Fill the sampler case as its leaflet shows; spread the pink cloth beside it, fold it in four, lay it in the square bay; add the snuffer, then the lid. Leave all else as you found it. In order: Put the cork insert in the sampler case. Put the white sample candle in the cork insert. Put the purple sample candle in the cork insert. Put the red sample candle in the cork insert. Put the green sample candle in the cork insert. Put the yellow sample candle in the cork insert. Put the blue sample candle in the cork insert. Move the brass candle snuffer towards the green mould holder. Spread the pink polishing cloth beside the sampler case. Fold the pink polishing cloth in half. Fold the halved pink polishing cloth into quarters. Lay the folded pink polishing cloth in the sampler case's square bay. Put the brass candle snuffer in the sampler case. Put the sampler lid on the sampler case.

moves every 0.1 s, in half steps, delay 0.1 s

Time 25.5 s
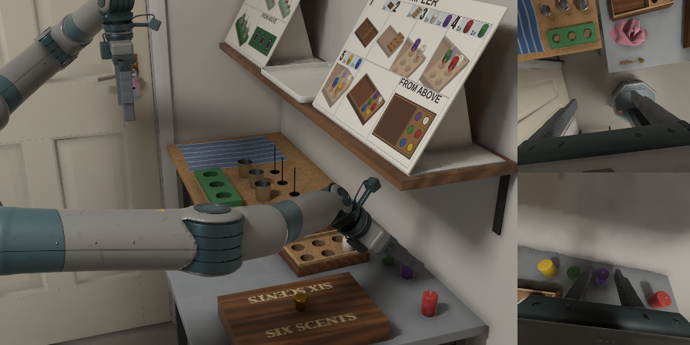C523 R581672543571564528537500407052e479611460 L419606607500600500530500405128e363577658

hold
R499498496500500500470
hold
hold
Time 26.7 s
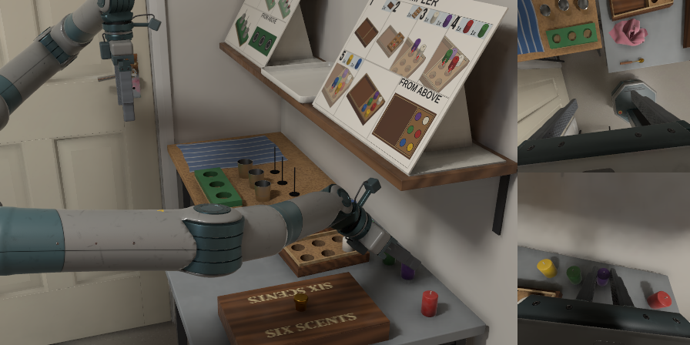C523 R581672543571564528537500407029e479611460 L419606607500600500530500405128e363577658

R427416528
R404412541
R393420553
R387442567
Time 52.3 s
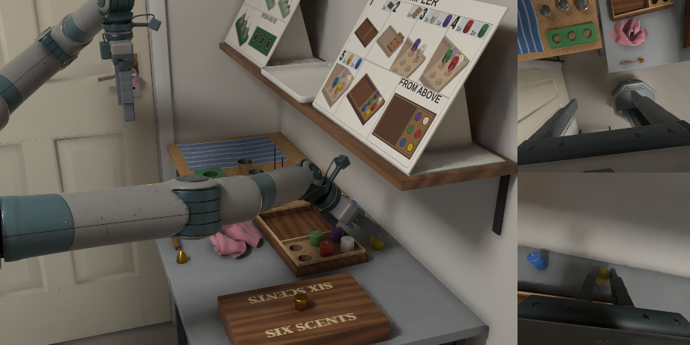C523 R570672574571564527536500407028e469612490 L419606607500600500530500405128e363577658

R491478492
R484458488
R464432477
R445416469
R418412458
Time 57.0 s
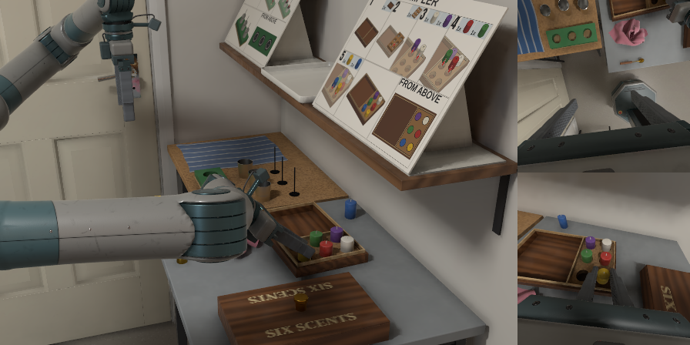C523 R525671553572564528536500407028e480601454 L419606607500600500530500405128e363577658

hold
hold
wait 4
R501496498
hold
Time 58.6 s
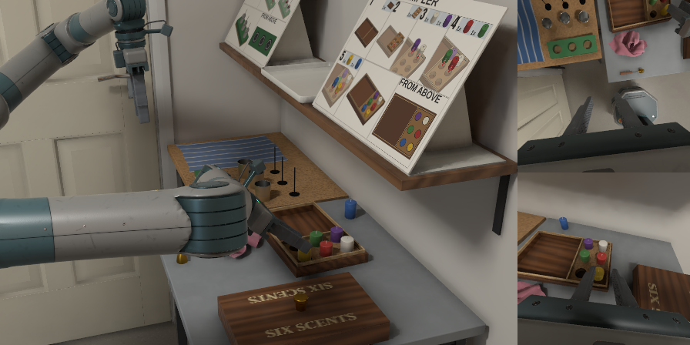C523 R522663547570566529538500408038e481596448 L431611608506600502531500405052e365575657

R446462376492486515500 L638560502509500474500
R446464374492486515500 L640560502508498472500
R444464375492486515500 L640560502510498472500
R443466373492486515500 L640558502510498472500
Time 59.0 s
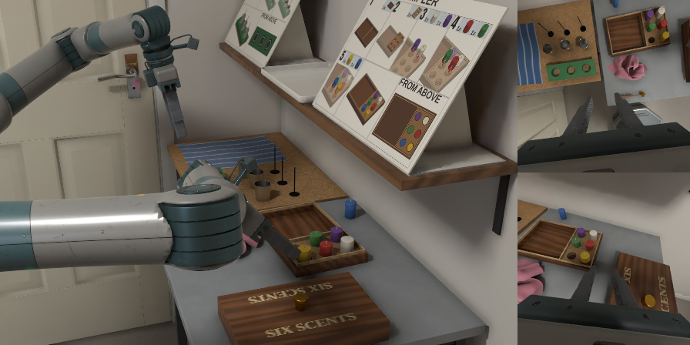C523 R515657531564571531544499410038e479588428 L450620608517598506531501405052e374577655

R445466372492486515500 L642558501510498472500
R445466372492486515500 L642558501510498472500
R445468372492486515500e440466370 L640558502510498472500
R443466373492486515500 L640558502508500471500
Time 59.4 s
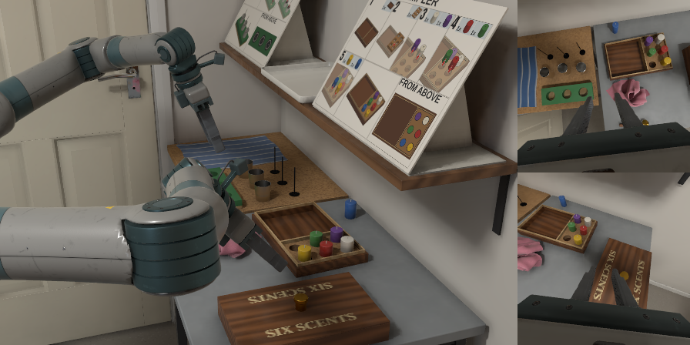C523 R505651508555577532552499414038e473583406 L475631609532594512533501406052e385583651

R444466375492486515500 L640558502508500471500
R445466379492488515500 L640556502508500471500
R452472395493488512500 L640556502510498472500
R463478417495492510500 L638558502510498472500e570544454
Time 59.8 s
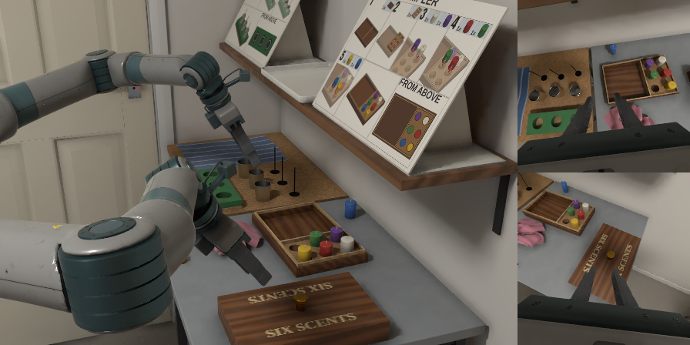C523 R497646489547582533558500418038e462579385 L498640610545588516533501406052e395590647

R476486447496494507500 L639558504510498472500
R485492471 L639558504508498472500
L639556504508498472500
L638556502508498472500
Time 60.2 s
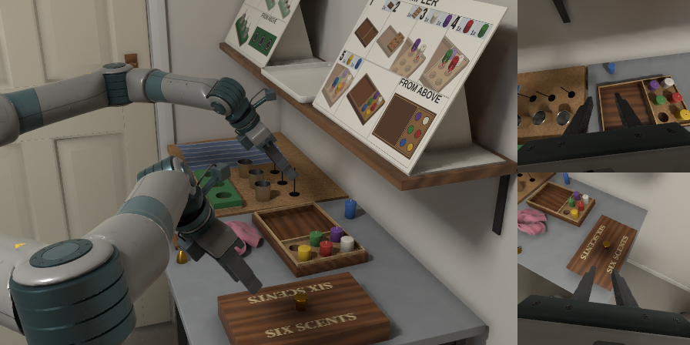C523 R494644480542584533561500421038e454579374 L520649611557580521534501406052e406597639

L637554503510498472500e567556430
L630552503510500472500e568552426
L611544502507500475500
L586534501506500479500
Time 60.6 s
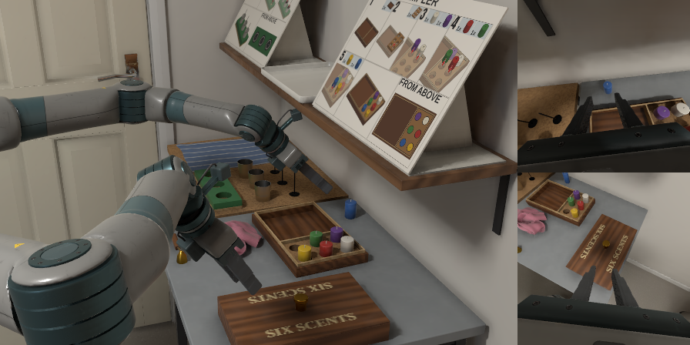C523 R493644479542585532561500421038e454579374 L542658611567570526535501406052e417605629

L554520500
L527510500
L511502501
hold
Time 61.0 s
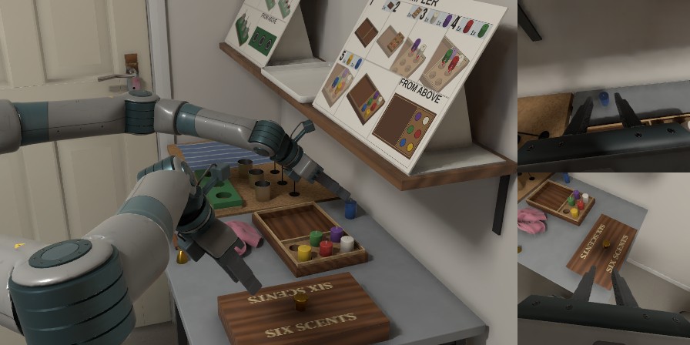C523 R493644479542585532561500421038e454579374 L551662611571565527535500406052e423610622

hold
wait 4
R497498503 L496496499
hold
hold
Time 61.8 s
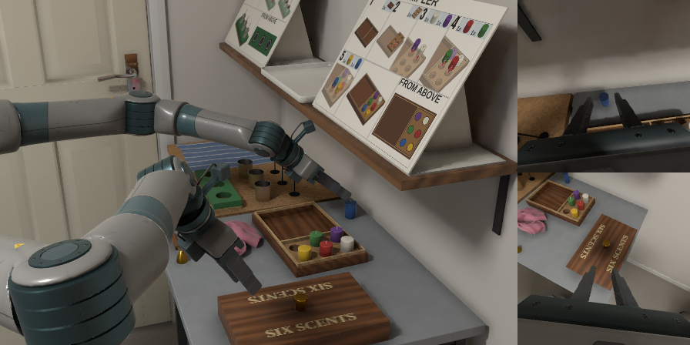C523 R493644480542585532561500420038e454579374 L551662611571564527535500406052e423610621

hold
hold
L506506505
L516518510
L529536514
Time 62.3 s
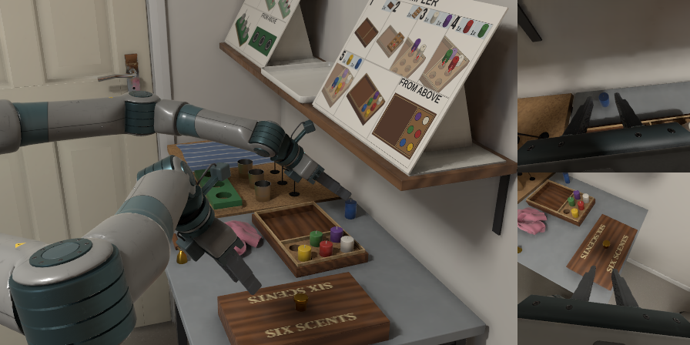C523 R493644480542585532561500421038e454579374 L552662612571564527535500406052e423610621

L537546518
L534548515
L522540512
L511524507
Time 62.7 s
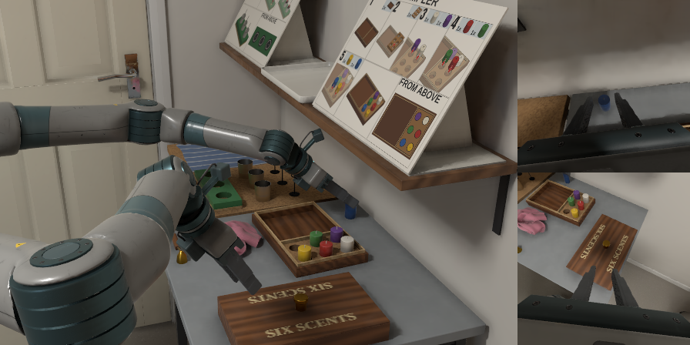C523 R493644480542585532561500420038e454579374 L558670614571565527535500406052e426614616

hold
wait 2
L498498501
hold
L498498501500500500471
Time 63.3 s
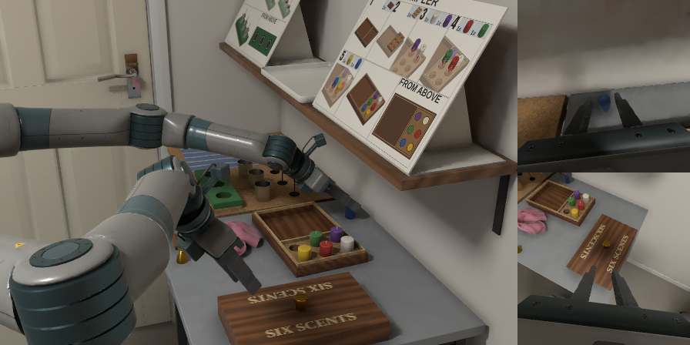C523 R493644480542585532561500421038e454579374 L559672615571565527535500406052e427616613

hold
hold
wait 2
L496496501499500498492
hold
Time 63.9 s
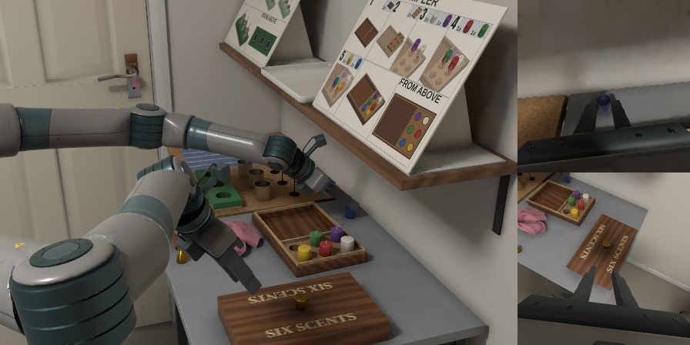C523 R493644480542585532561500421038e454579374 L559672615571565527535500406029e427616613

hold
hold
L498498499
hold
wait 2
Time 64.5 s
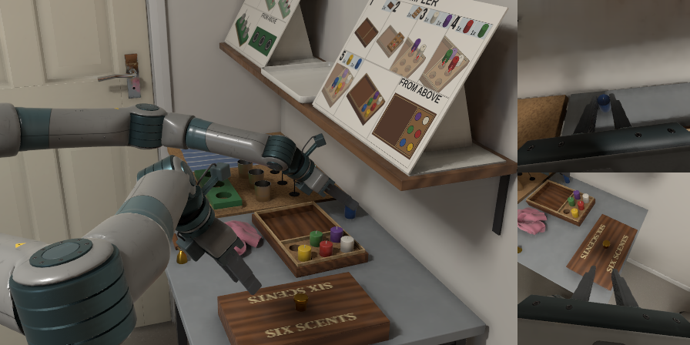C523 R493644480542585532561500421038e454579374 L559672615572564527535500406029e427617614

L498498499
hold
hold
L498496501
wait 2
L492480494
L483464486
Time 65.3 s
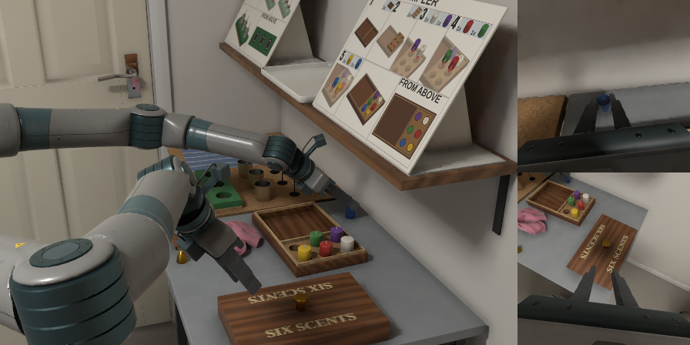C523 R493644480542585532561500421038e454579374 L559672614572564527535500406029e427617613

L458448465e484472532
L433444443e474466545
L410446423
L403452412
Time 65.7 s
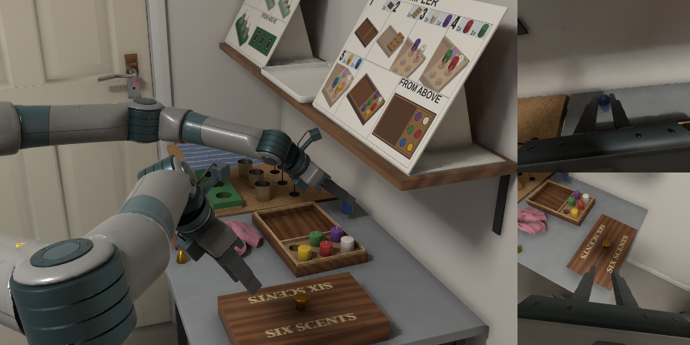C523 R493644480542585532561500421038e454579374 L554666610572564527535500407029e425613618

L400466403
L402476396e488492516
L406486388e502494499
L409492385e509500489
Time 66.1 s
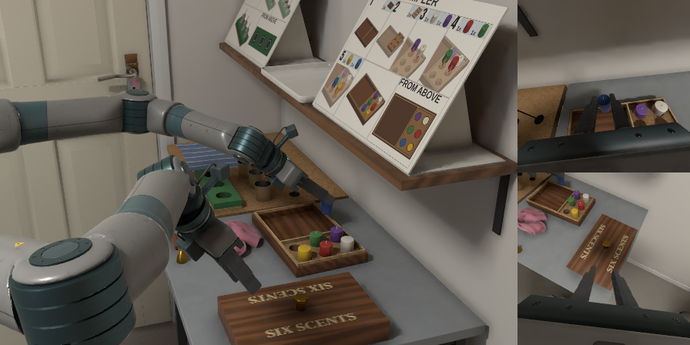C523 R493644480542585532561500421038e454579374 L539660595572564527535500406029e420610625

L416498379e521506473
L424500379e528508462
L438504389e531510457
L454510407e531514455
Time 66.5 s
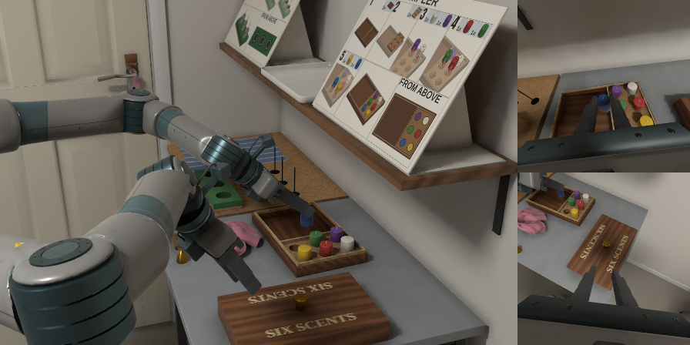C523 R493644480542585532561500421038e454579374 L527659579572564527535500406029e422610623

L472510440e523510466
L485508469e513510480
Le504508493
L496502499
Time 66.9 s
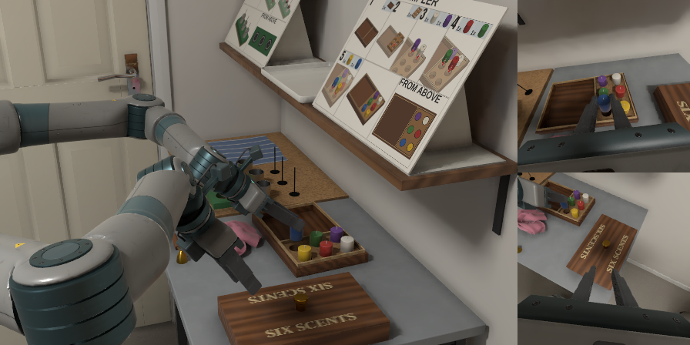C523 R493644480542585532561500421038e454579374 L520660564572564527536500407029e426612617

hold
hold
hold
hold
hold
